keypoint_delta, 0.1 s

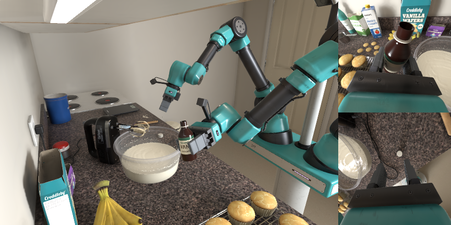R -30 315 924, -41 90 -13, 6 17 98, 45. L 47 299 525, -74 21 -64, -59 25 77, 44. Camera 467, -1 35 94, 100 2 0

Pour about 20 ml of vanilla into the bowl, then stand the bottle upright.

R500500500 L517521480504487492498512507
